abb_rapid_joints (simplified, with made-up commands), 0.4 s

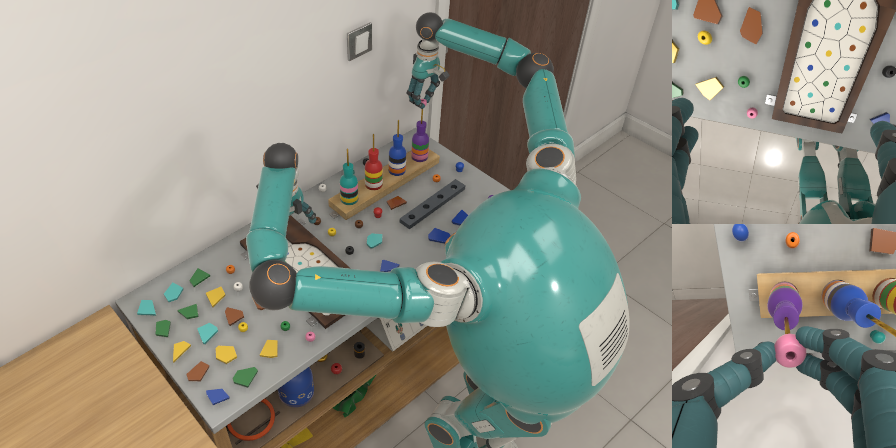R joints 105 81 -65 77 99 -102 -60, 554 -404 237, 1 2 -100, 15 99 2, 12, tips 0 -13 145, 12 17 146, -12 16 146. L joints 116 78 -70 105 -72 99 -35, 476 240 252, 0 0 -100, 0 -100 0, 126, tips 0 75 145, 12 -74 147, -12 -74 147. Torso joints 414. Base. Camera -371 991 1434, 48 -51 -71, -76 -65 -4
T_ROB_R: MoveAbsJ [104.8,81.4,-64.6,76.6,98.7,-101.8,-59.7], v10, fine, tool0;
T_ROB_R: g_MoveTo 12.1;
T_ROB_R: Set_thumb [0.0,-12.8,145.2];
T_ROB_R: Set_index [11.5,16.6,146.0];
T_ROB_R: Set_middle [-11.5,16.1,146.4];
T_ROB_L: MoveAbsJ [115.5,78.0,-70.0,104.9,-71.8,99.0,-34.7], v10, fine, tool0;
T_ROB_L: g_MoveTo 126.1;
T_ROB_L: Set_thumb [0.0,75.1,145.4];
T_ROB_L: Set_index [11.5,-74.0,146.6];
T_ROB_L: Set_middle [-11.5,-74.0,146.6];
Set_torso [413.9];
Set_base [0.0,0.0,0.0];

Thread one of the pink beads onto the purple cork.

T_ROB_R: MoveAbsJ [101.1,81.8,-64.6,78.8,98.3,-98.1,-59.2], v80, fine, tool0;
T_ROB_R: g_MoveTo 0.2;
T_ROB_R: Set_thumb [0.0,-1.0,140.1];
T_ROB_R: Set_index [11.5,8.7,143.2];
T_ROB_R: Set_middle [-11.5,5.2,142.4];
